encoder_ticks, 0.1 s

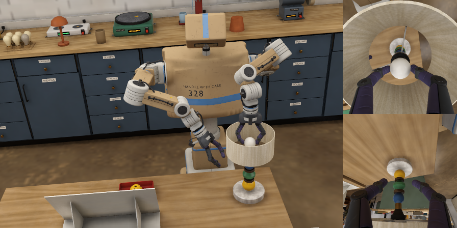R joints 104 15 -113 111 -37 -12 27, 386 13 167, 23 51 -83, -91 41 0, 55, tips 0 -36 146, 0 35 147. L joints 128 3 -122 77 -70 42 61, 440 131 290, 0 0 -100, 19 98 0, 41, tips 0 30 146, 0 -28 146. Torso joints 493. Base. Camera 1934 -184 1328, -86 0 -51, 4 100 -7
3228,2216,764,3315,1624,1907,2352,55,0,-36,146,0,35,147,3510,2080,660,2928,1254,2529,2739,41,0,30,146,0,-28,146,493,0,0,2048

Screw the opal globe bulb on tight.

3228,2216,764,3314,1624,1907,2352,55,0,-36,146,0,36,147,3534,2073,616,2947,1316,2553,2490,26,0,13,141,0,-4,138,493,0,0,2048
